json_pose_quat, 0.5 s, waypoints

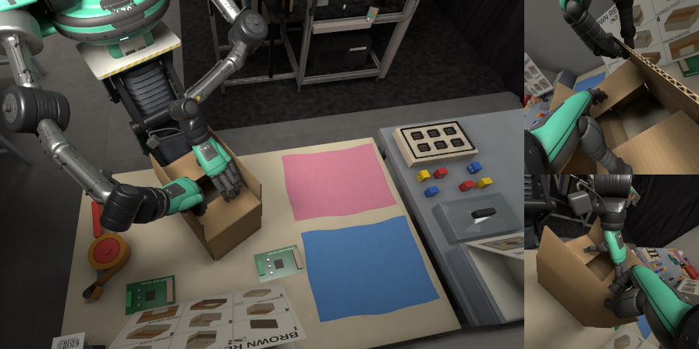R 565 -135 1067, 0 0 -100, -24 97 0, 0, tips 15 40 124, 21 54 126, 4 52 124, -13 49 121, -28 51 110. L 502 -30 989, 0 1 -100, -100 -2 0, 96, tips 15 25 115, 21 -119 116, 4 -120 117, -12 -120 114, -28 -116 94. Base. Camera 906 -169 1711, -41 31 -86, 60 80 0
{"right": {"position": [0.565, -0.135, 1.067], "rotation": [0.001, -0.123, 0.992, 0.001], "gripper": 0.000, "thumb": [0.015, 0.040, 0.124], "index": [0.021, 0.054, 0.126], "middle": [0.004, 0.052, 0.124], "ring": [-0.013, 0.049, 0.121], "little": [-0.028, 0.051, 0.110]}, "left": {"position": [0.502, -0.030, 0.989], "rotation": [0.004, -0.716, 0.698, 0.005], "gripper": 0.096, "thumb": [0.015, 0.025, 0.115], "index": [0.021, -0.119, 0.116], "middle": [0.004, -0.120, 0.117], "ring": [-0.012, -0.120, 0.114], "little": [-0.028, -0.116, 0.094]}, "base": [0.000, 0.000, 0.000]}

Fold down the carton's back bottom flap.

{"right": {"position": [0.565, -0.122, 1.061], "rotation": [0.000, -0.123, 0.992, 0.001], "thumb": [0.015, 0.058, 0.117], "index": [0.020, 0.041, 0.120], "middle": [0.004, 0.047, 0.121], "ring": [-0.012, 0.047, 0.121], "little": [-0.028, 0.051, 0.109]}, "left": {"position": [0.502, -0.029, 0.987], "rotation": [0.003, -0.716, 0.698, 0.007], "thumb": [0.016, 0.025, 0.115], "index": [0.021, -0.118, 0.117], "middle": [0.003, -0.118, 0.118], "ring": [-0.013, -0.120, 0.113], "little": [-0.029, -0.117, 0.093]}}
